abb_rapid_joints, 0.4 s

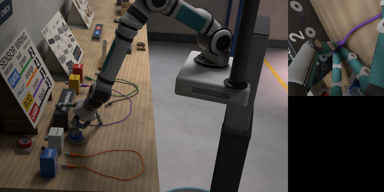R joints -43 52 105 -77 36 5, 557 264 33, 53 -29 -80, -17 89 -43, 7, tips 0 -10 145, 100 -34 139, 7 10 146, -6 11 145, -100 -34 139. Torso joints 790. Base. Camera -66 1552 902, 23 -86 -46, -96 -29 7
MoveAbsJ [-42.6,52.3,104.8,-76.9,35.9,5.3], vmax, fine, tool0;
g_MoveTo 7.0;
Set_thumb [0.0,-10.1,144.9];
Set_index [100.3,-34.4,138.7];
Set_middle [6.7,9.8,145.9];
Set_ring [-5.6,11.2,145.5];
Set_little [-99.5,-33.7,138.9];
Set_torso [789.6];
Set_base [0.0,0.0,0.0];

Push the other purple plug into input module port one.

MoveAbsJ [-42.6,51.1,104.3,-73.1,35.6,1.5], vmax, fine, tool0;
g_MoveTo 8.7;
Set_thumb [0.0,11.0,130.8];
Set_index [91.7,-30.0,144.4];
Set_middle [-6.5,-12.0,127.4];
Set_ring [5.5,-10.2,128.6];
Set_little [-91.9,-29.8,144.0];
Set_base [0.1,0.0,0.0];
